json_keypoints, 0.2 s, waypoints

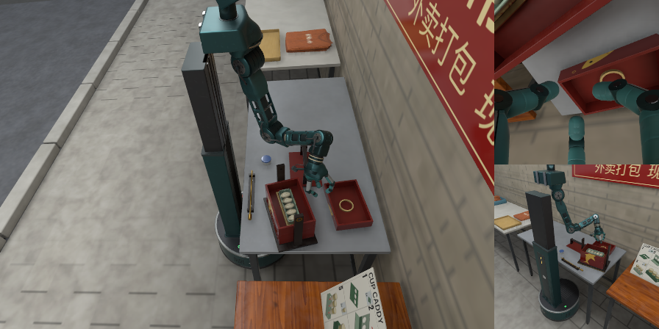R 366 -293 997, 24 -17 -96, 75 66 7, 42, tips 0 -30 151, 25 14 150, -25 14 151. Base. Camera 199 -1104 2121, -11 65 -75, 99 5 -10
{"arm": {"points": [337.8, -272.2, 1111.9, 343.1, -313.3, 995.1, 389.2, -272.4, 999.2], "thumb": [0.0, -30.2, 151.1], "index": [24.6, 14.2, 150.5], "middle": [-25.1, 14.5, 150.7]}, "base": [0.0, 0.0, 0.000]}

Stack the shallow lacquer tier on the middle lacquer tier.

{"arm": {"points": [365.7, -267.5, 1086.5, 375.2, -300.6, 968.1, 421.3, -270.3, 976.6], "thumb": [0.0, -28.6, 151.4], "index": [23.0, 13.4, 151.3], "middle": [-23.3, 13.1, 151.6]}, "base": [-0.1, 0.0, 0.000]}
